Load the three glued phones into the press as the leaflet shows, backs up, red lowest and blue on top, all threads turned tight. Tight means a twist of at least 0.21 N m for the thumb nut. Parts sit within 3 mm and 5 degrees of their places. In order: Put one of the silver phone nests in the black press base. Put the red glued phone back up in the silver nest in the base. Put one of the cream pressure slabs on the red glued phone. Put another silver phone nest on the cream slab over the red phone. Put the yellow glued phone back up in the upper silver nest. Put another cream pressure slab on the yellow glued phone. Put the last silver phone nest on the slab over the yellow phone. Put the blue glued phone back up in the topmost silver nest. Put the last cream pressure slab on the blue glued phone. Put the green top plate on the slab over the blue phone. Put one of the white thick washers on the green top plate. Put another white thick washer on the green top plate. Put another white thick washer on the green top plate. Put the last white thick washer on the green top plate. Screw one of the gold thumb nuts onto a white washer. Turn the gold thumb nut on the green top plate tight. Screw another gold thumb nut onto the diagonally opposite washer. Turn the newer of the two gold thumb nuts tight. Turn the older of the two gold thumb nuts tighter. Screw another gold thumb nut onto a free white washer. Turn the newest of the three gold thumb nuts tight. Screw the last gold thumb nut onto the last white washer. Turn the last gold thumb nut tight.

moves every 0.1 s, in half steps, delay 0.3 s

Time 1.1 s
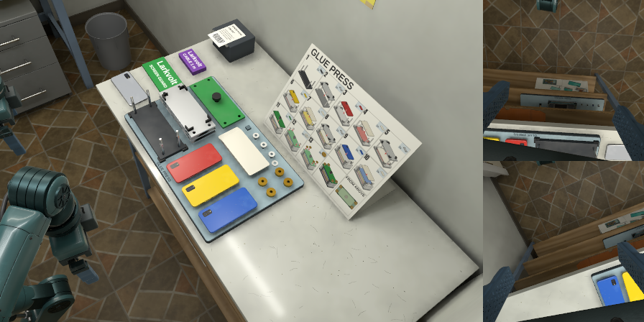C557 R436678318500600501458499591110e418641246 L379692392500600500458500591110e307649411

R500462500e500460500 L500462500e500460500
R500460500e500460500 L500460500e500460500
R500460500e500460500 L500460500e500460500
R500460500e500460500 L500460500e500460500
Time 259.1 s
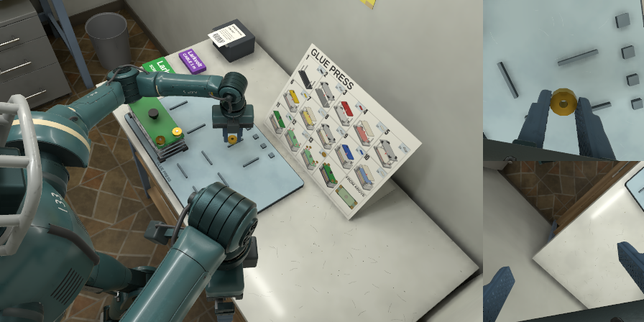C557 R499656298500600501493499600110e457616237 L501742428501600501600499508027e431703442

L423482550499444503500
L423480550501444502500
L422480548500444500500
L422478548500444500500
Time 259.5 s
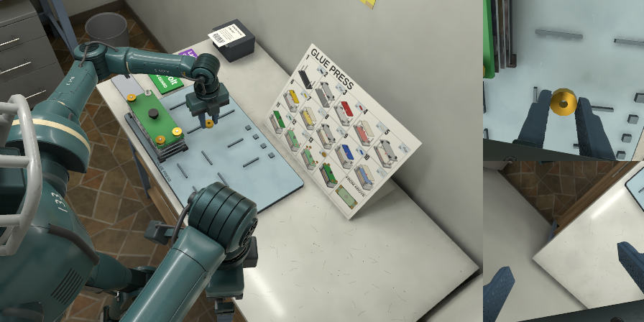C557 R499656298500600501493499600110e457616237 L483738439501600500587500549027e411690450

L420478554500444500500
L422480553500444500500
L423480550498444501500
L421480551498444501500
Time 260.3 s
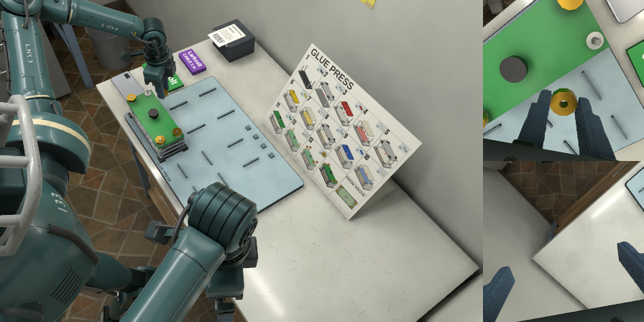C557 R499656298501600501493499600110e457616237 L448730461500600499518501598027e386641440

L474492515501482502500
L488498508
hold
hold
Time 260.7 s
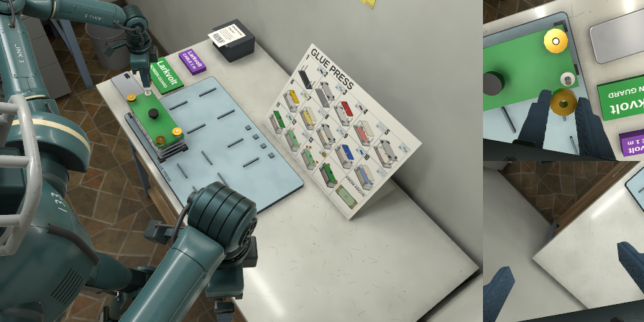C557 R499655298501600501493499600110e457616237 L437727468500600500491500600027e380636435

hold
hold
L500510500500496500500
L500522500500490500500
L500532500500486500500
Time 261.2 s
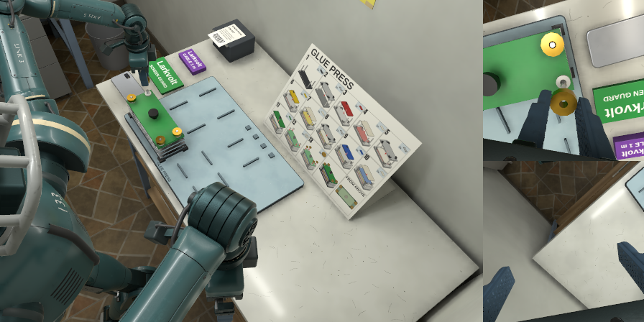C557 R499656298501600501493499600110e457616237 L436727468499600500489500599027e380636435

L500534500500484500500
L500528500
L500520500500496500500
L500516500
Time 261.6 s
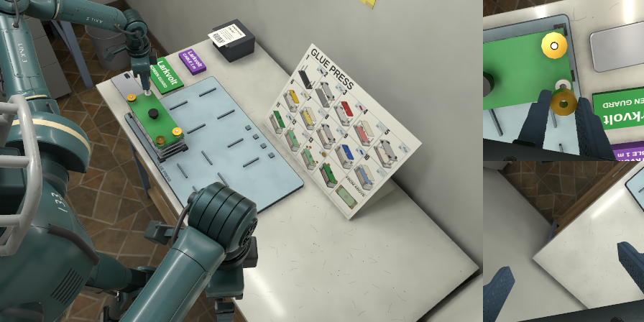C557 R499656298501600501493499600110e457616237 L436733468499600500480500598027e382637437

L500514500500508500500
L500510500500550500500
L500502500500592500500e480522506
L500500500500612500500
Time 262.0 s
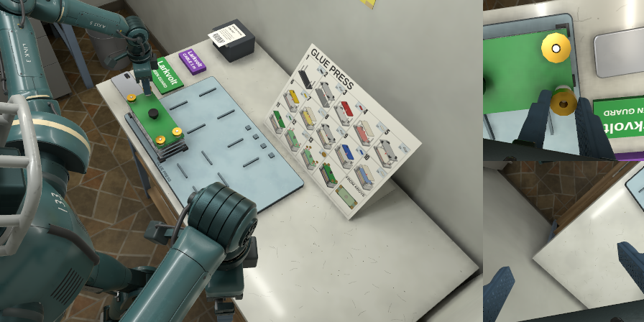C557 R499656298501600501493499600110e457616237 L436737468499600500479500598027e383638438

L500500500499618498500
L500500500499616498500
L500500500500614500500
L500500500500618500500e485522503
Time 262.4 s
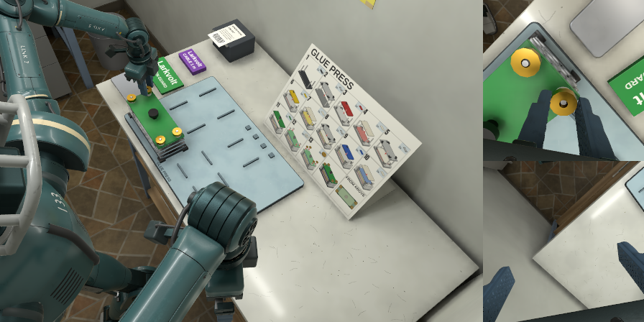C557 R499655298501600501493499600110e457616237 L436738468499600500546500589027e380642439

L500500500500618500500
L500500500500618500500
L500500500500618500500
L501500502500616500500
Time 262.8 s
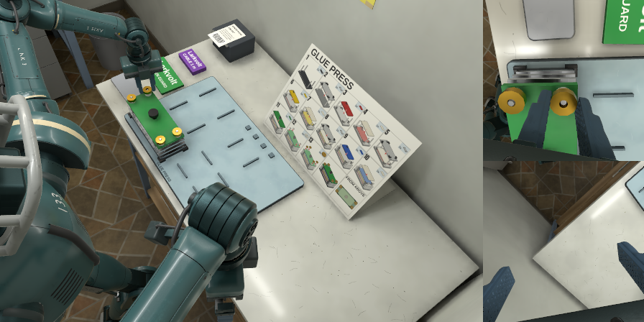C557 R499656298501600501493499600110e457616237 L436738468499600500599501511027e377647440

L501498502500618500500e488518503
L501498502502618499500
L501498502502618499500
L501498502500616500500
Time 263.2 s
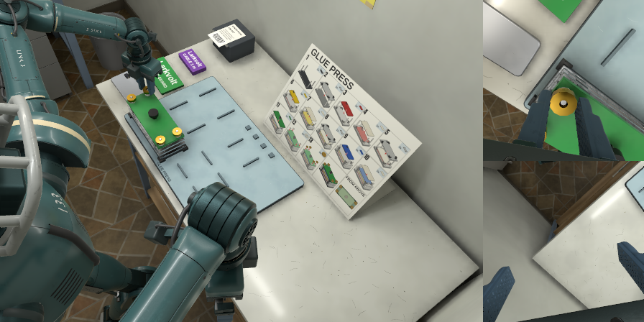C557 R499655298501600501493499600110e457616237 L436738468499600500571500430027e375651440

L501498502500614500500e491516501
L501498502500616500500
L501498502499618498500
L500498500499616498500
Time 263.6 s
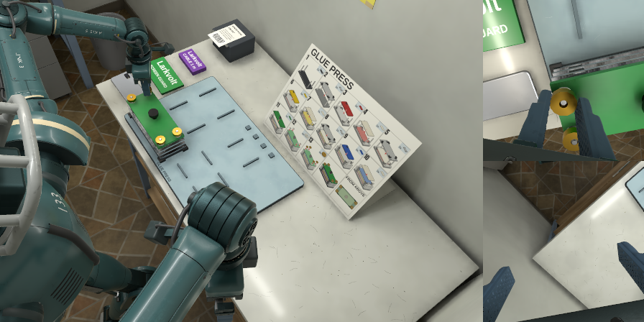C557 R499656298501600501493499600110e457616237 L436738468499600500501500400027e374652441

L500498500500616500500
L500498500500616500500e493510500
L500498500500618500500
L500498500500616500500
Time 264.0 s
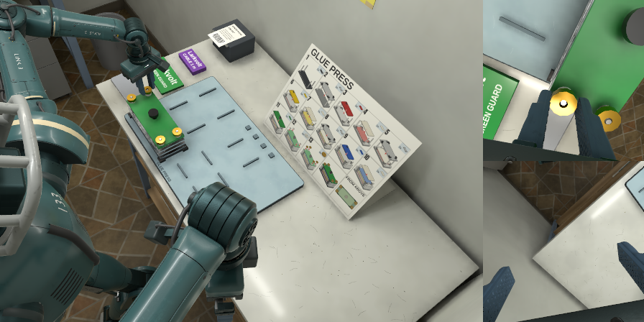C557 R499656298501600501493499600110e457616237 L436738468499600500424499435027e372655441

L500498500500618500500e496512501
L500498500500616500500
L500498500500610500500
L500498500500568500500
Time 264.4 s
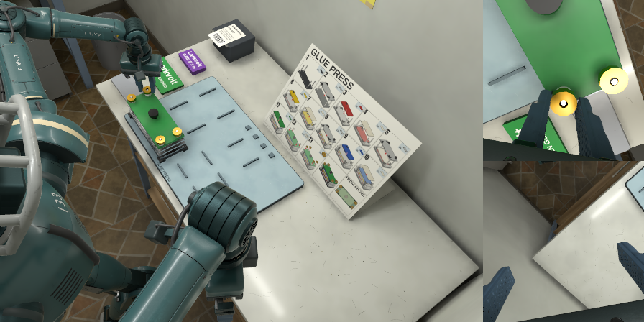C557 R499656298501600501493499600110e457616237 L436738468499600500402499518027e372657441

L500498500500524500500
hold
hold
L500498500500500500510
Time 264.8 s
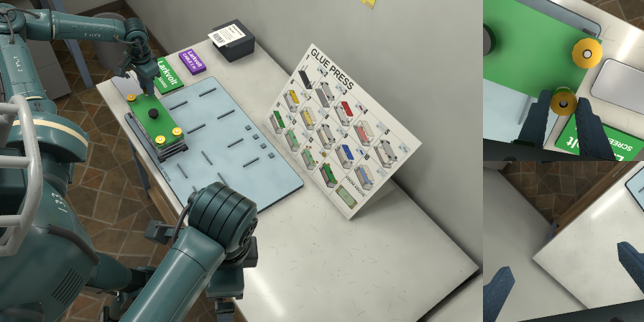C557 R499655298501600501493499600110e457616237 L436738468499600500432500573027e371658441

L500498500500500500508
hold
hold
L500504500500474500500
L500508500500428500500e501500502
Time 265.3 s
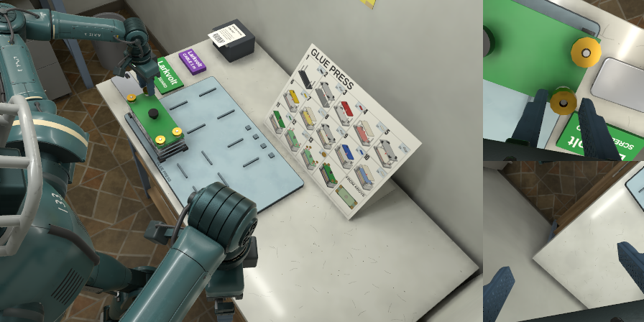C557 R499656298501600501493499600110e457616237 L436738468499600500432500574035e371658441

L500506500500398500500e504500502
L500504500500390500500
L500502500500388500500
L500500500500386500500
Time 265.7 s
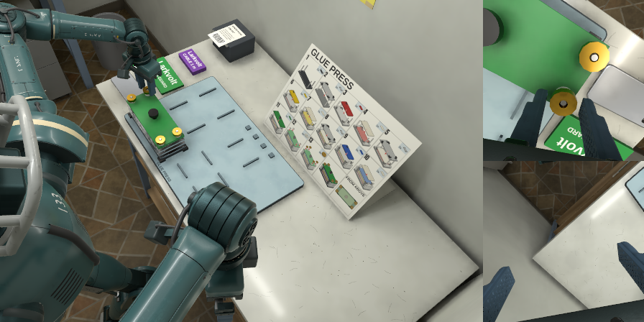C557 R499655298501600501493499600110e457616237 L436738468499600500416500554035e371658441

L500500500500388500500e502494499
L500500500500386500500
L500500500500386500500
L500500500500386500500e502492499
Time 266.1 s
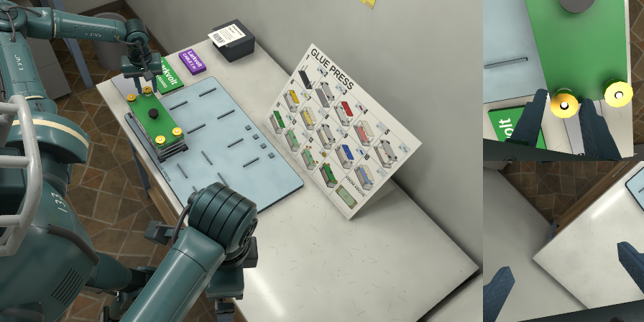C557 R499656298501600501493499600110e457616237 L436739468499600500404499473035e372656441

L500500500500388500500
L500500500500386500500
L500500500500386500500
L500500500500386500500e503490498
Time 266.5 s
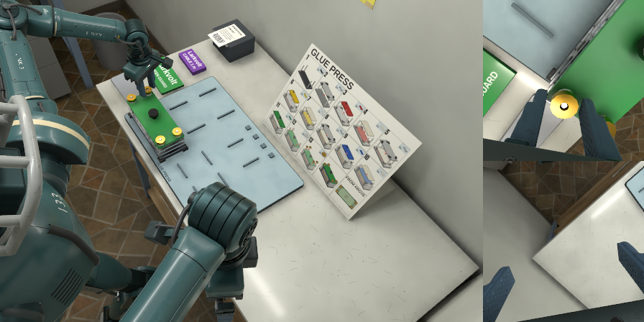C557 R499656298501600501493499600110e457616237 L436739468499600500457499410035e373655441

L500500500500388500500
L500500500500388500500
L499500498500386500500e503490498
L499500498500388500500
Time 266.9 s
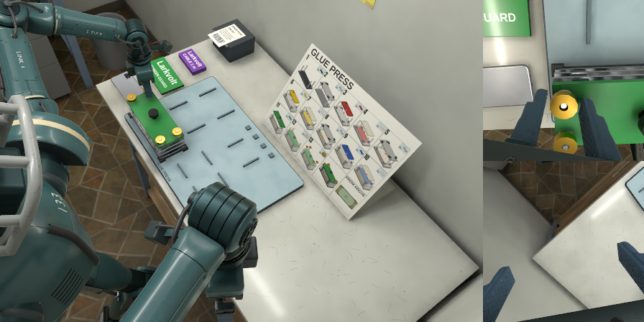C557 R499656298501600501493499600110e457616237 L436739468499600500541500409035e374652441

L500500500500388500500
L501500502500388500500
L500500500500388500500e509488499
L500498500500388500500
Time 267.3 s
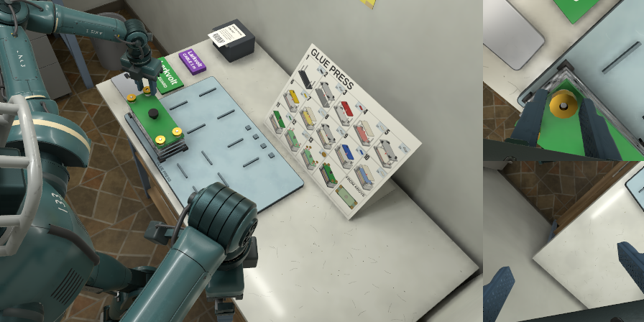C557 R499656298501600501493499600110e457616237 L436739468500600500596500471035e376649440

L500500500500388500500
L500500500498386501500e513486498
L500500500498388501500
L500500500500388500500
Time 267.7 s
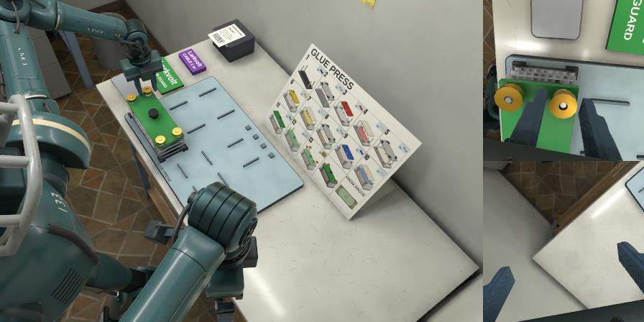C557 R499655298501600501493499600110e457616237 L436739468500600500585500553035e378646440

L500500500500414500500e509488496
L500500500500458500500
L500500500500490500493
hold
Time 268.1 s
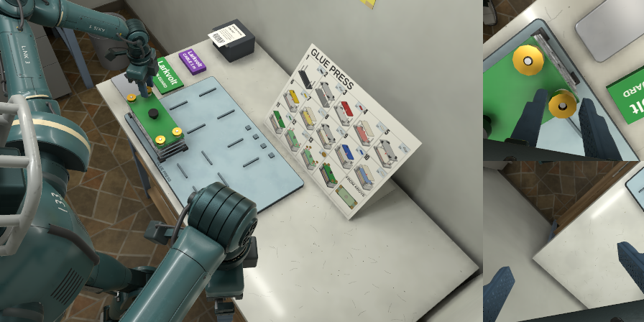C557 R499656298501600501493499600110e457616237 L436739468499600500514500599035e381642439

hold
L500500500500500500493
hold
L500500500500500500493
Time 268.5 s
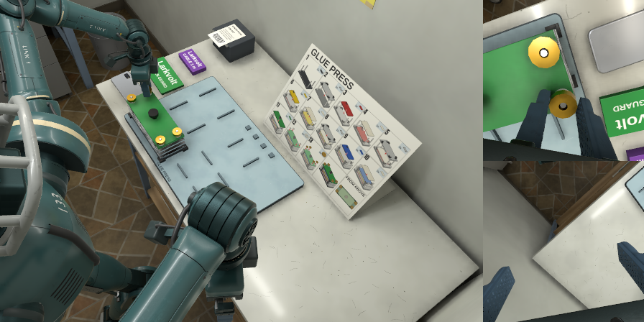C557 R499655298501600501493499600110e457616237 L436739468499600500496500600028e382642439

L500500500500526500500
L500500500500574500500
L500500500500606500500
L500500500500614500500e482522505
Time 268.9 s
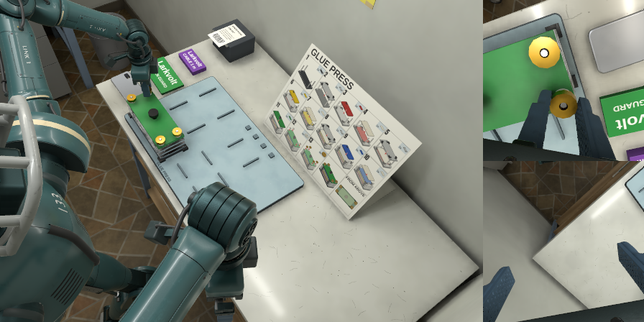C557 R499656298501600501493499600110e457616237 L436739468499600500496500600027e382642439

L500500500500616500500
L500500500500618500500
L500500500500618500500
L500500500500618500500
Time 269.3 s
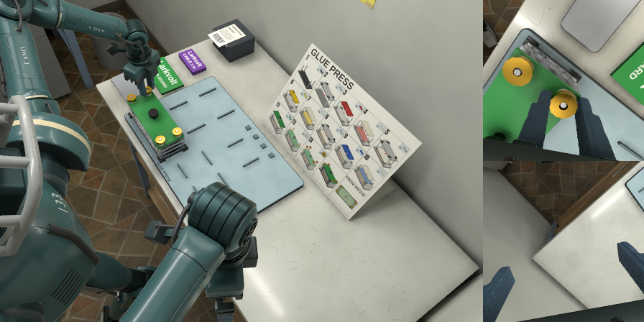C557 R499655298501600501493499600110e457616237 L436739468499600500560501580027e379645440

L500500500500618500500e489516502
L500500500500616500500
L500500500500616500500
L500500500500616500500e489516502
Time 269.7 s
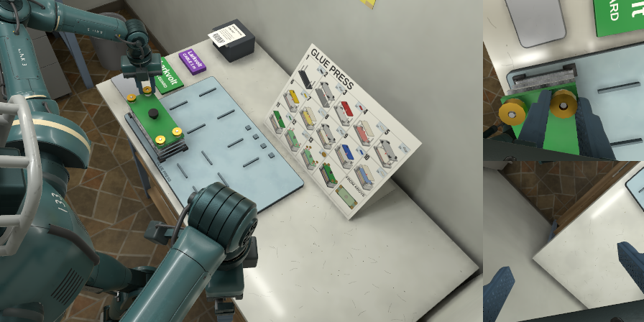C557 R499656298501600501493499600110e457616237 L436739468499600500600501502027e377648440

L500500500500618500500
L500500500500616500500
L500500500500618500500
L500500500500616500500e494516502
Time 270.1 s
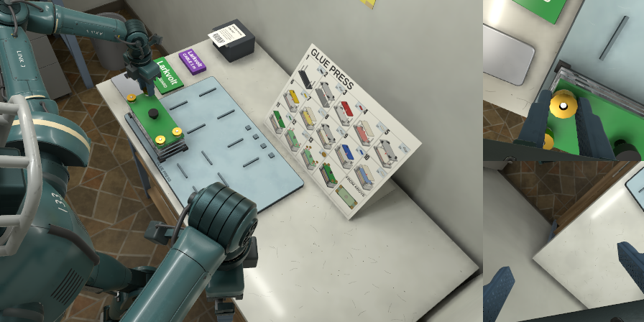C557 R499656298501600501493499600110e457616237 L436739468499600500565500424027e375651441

L500500500500616500500
L500500500500616500500
L500500500500618500500
L501500502500616500500
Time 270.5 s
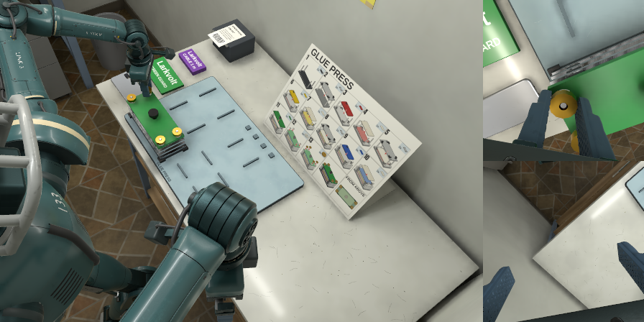C557 R499656298501600501493499600110e457616237 L436739468499600500483500402027e373654441

L501500502500616500500e494514502
L501500502500616500500
L500500500500616500500
L500500500500616500500
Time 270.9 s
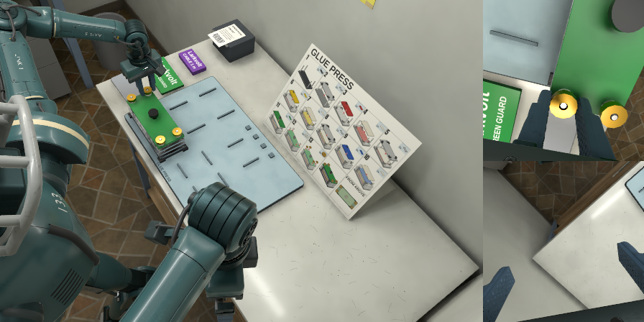C557 R499656298501600501493499600110e457616237 L436739468500600500413500451027e372656441

L501500502500616500500e496510501
L501500502500616500500
L501500502500592500500
L501500502500544500500
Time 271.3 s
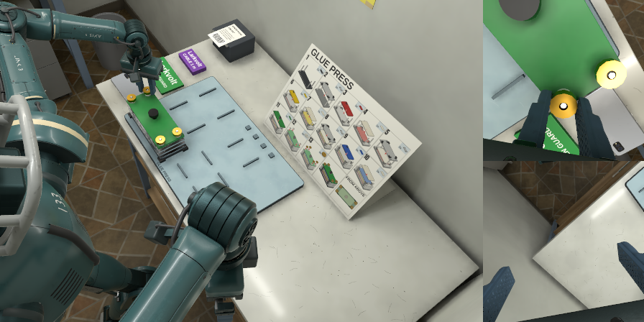C557 R499656298501600501493499600110e457616237 L436739468500600500407500537027e372657441

hold
hold
L501500502500498500510
L501500502500498500508
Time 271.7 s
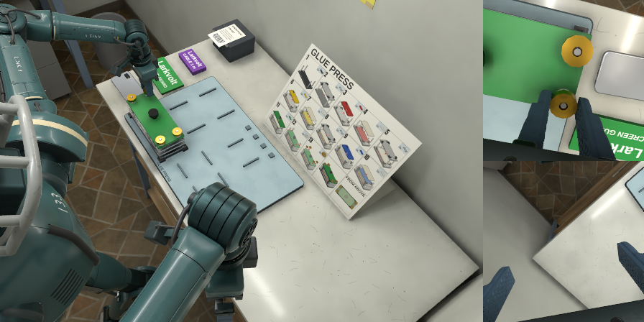C557 R499656298501600501493499600110e457616237 L436739468499600500447500585027e371659441

L500500500
L499500498500500500500
L499500498500492500500
L500500500500450500500
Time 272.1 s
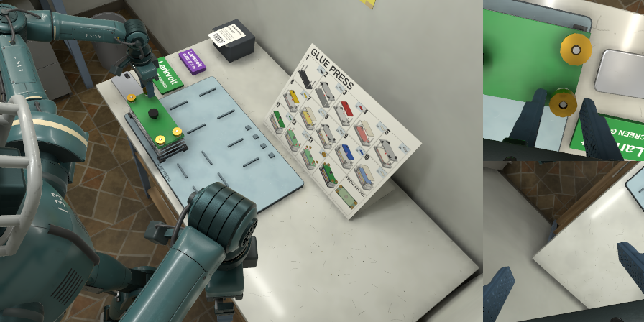C557 R499656298501600501493499600110e457616237 L436739468500600500447500585035e371659441

L500500500500406500500e500498500
L500500500500388500500
L500500500500384500500
L500500500500384500500e502494499
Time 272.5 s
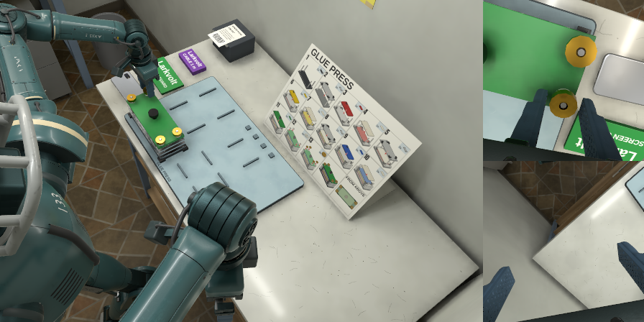C557 R499656298501600501493499600110e457616237 L436739468500600500434500575035e371658441

L500500500500382500500
L500500500500382500500
L500500500500382500500
L500500500500384500500e502494499
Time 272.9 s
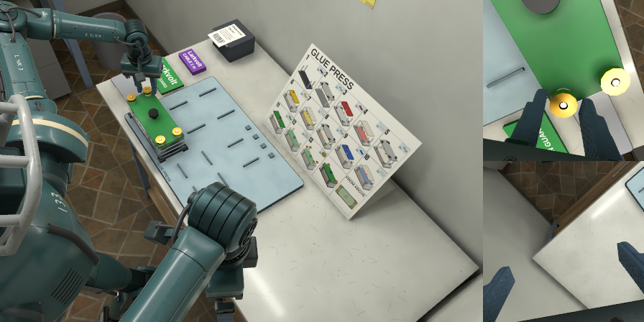C557 R499656298501600501493499600110e457616237 L436739468499600500400499499035e372657441

L500500500500382500500
L500500500500384500500
L500500500500384500500e503488498
L500500500500384500500
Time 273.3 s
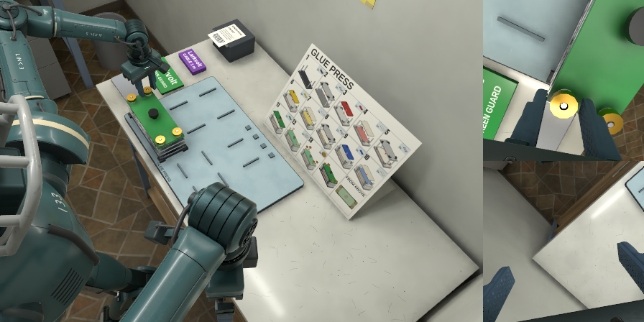C557 R499656298501600501493499600110e457616237 L436739468499600500439499421035e373655441

L500500500500384500500e502494499
L500500500500384500500
L500500500500384500500
L500500500500384500500
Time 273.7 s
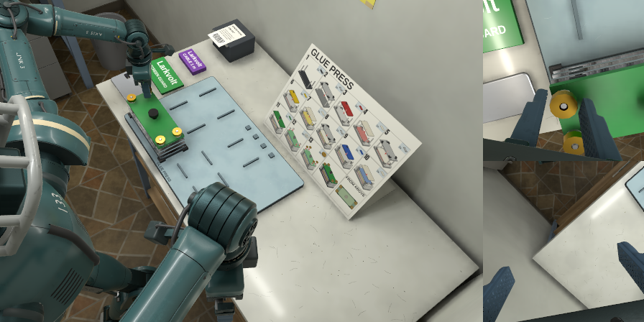C557 R499656298501600501493499600110e457616237 L436739468499600500523500403035e374653441

L500500500500384500500e506488498
L500500500500384500500
L500500500500384500500
L499500498500384500500e509490499
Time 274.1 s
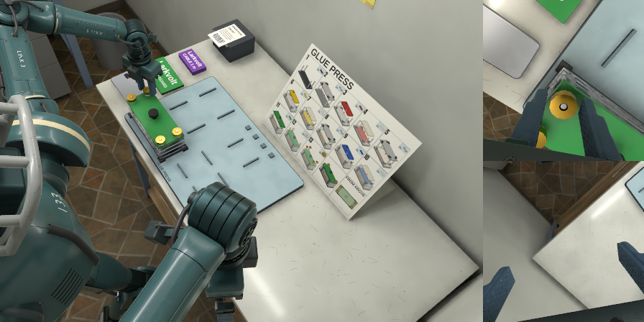C557 R499656298501600501493499600110e457616237 L436739468500600500590500456035e375650441

L500500500500382500500
L500500500500384500500
L500500500498384501500
L500500500498382501500e513486498
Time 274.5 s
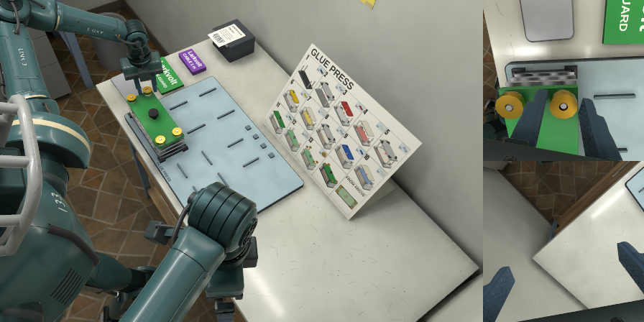C557 R499656298501600501493499600110e457616237 L436739468500600500591500541035e377647440

L500500500500392500500
L500500500500432500500
L500500500500476500493
hold
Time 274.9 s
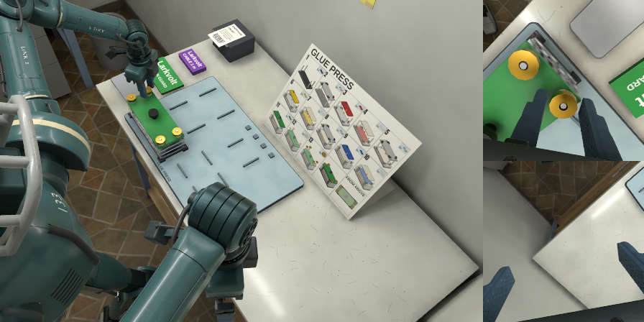C557 R499656298501600501493499600110e457616237 L436739468499600500525501597035e380644440

L500500500500500500493
L500500500500500500493
hold
hold
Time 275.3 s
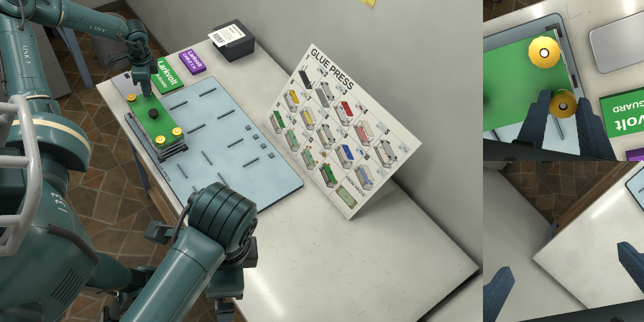C557 R499656298501600501493499600110e457616237 L436739468499600500495500600028e381642439

L500500500500510500493
L500500500500550500504
L500500500500594500500
L500500500500614500500e483520504
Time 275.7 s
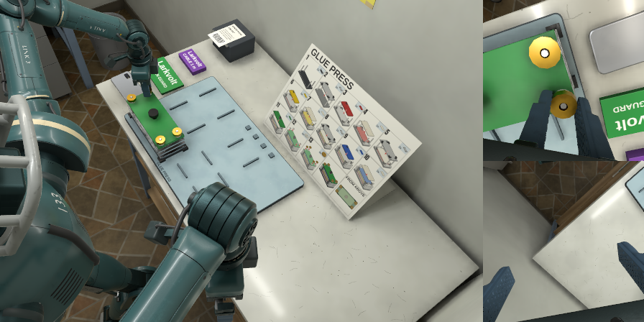C557 R499656298501600501493499600110e457616237 L436739468499600500495500600025e381642439

L500500500500614500500
L500500500500616500500
L500500500500618500500
L500500500500618500500e487518502
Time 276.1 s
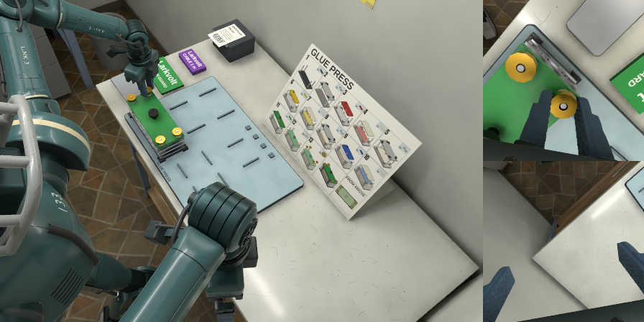C557 R499656298501600501493499600110e457616237 L436739468499600500551501586025e379645440

L500498500500616500500
L500498500500616500500
L500498500500616500500
L500498500500618500500e489516502
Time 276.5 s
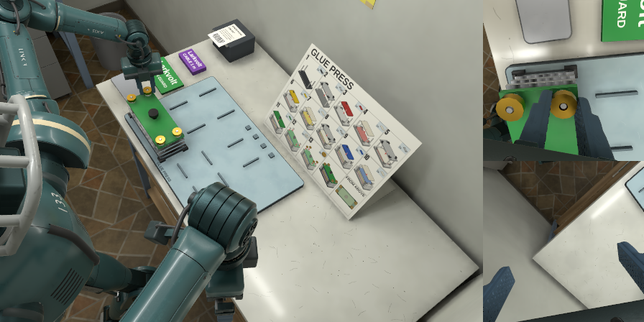C557 R499656298501600501493499600110e457616237 L436739468499600500599501515025e377648440

L500498500500618500500
L500498500500616500500
L500498500500616500500
L500498500500616500500e494514502
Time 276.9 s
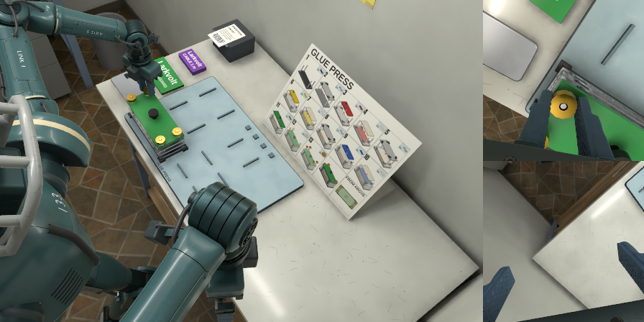C557 R499655298501600501493499600110e457616237 L436740468499600500574501433025e375651441

L500498500500616500500
L500498500500618500500
L500498500500618500500
L500498500500616500500e494514502
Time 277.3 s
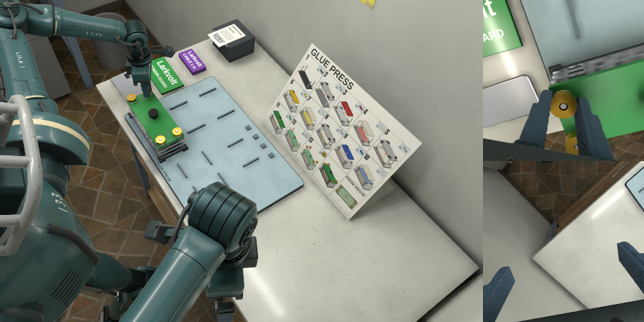C557 R499656298501600501493499600110e457616237 L436740468499600500495500400025e373654441

L500498500500616500500
L500498500500616500500
L500498500500616500500
L500498500500618500500e496510501
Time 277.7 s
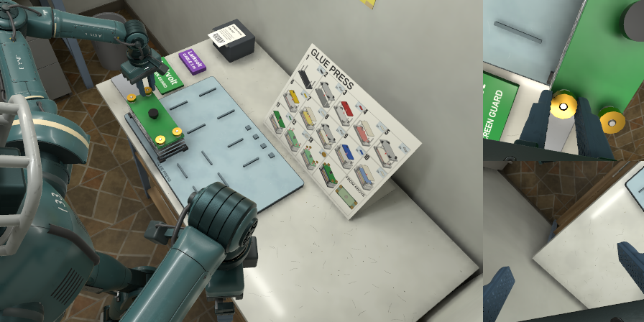C557 R499655298501600501493499600110e457616237 L436740468500600500419500441025e372656441

L500498500500616500500
L501498502500618500500
L501498502500610500500
L501498502500566500500
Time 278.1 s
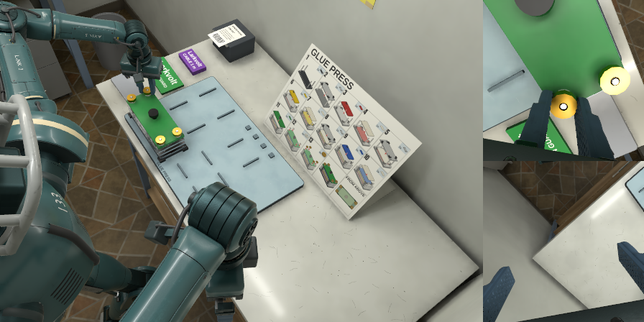C557 R499656298501600501493499600110e457616237 L436740468500600500403500525025e371658441

L501498502500522500500
L500498500500504500500
hold
L501498502500500500510
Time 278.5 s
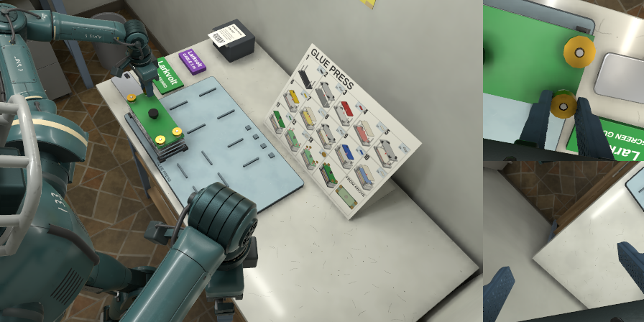C557 R499656298501600501493499600110e457616237 L436740468500600500445500583025e371659441

hold
hold
hold
L499500498500492500500e497506499
